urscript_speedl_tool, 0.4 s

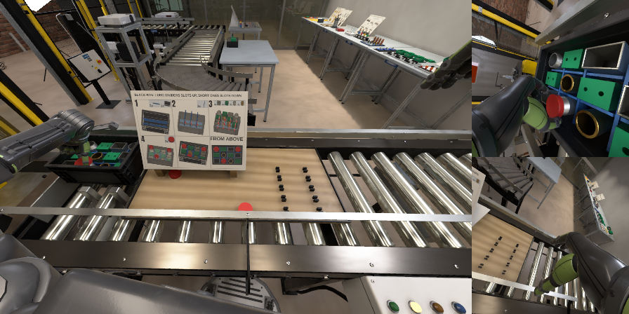R 357 120 245, 0 100 0, 18 0 98, 96, tips 15 -12 123, 21 106 124, 4 106 125, -13 107 122, -28 104 102. L -611 467 419, -25 91 -33, 78 -1 -62, 32, tips 14 -13 124, 15 -76 125, 7 -45 63, -10 -42 56, -22 -42 51. Base. Head 10 47. Camera 555, 0 73 68, 100 0 0

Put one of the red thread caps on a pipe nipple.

speedl(in_tool([0.000, 0.000, 0.000, 0.00, 0.00, 0.00]), a=5) # right
rq_move(0) # right
set_thumb([0.000, 0.000, 0.000]) # right
set_index([0.000, 0.000, 0.000]) # right
set_middle([0.000, 0.000, 0.000]) # right
set_ring([0.000, 0.000, 0.000]) # right
set_little([0.000, 0.000, 0.000]) # right
speedl(in_tool([-0.001, -0.002, 0.005, 0.00, 0.01, -0.01]), a=5) # left
rq_move(210) # left
set_thumb([0.000, 0.000, 0.000]) # left
set_index([0.000, 0.000, 0.000]) # left
set_middle([0.000, 0.000, 0.000]) # left
set_ring([0.000, 0.000, 0.000]) # left
set_little([0.000, 0.000, 0.000]) # left
set_base([0.000, 0.000, 0.000])
set_head([0.00, 0.00])
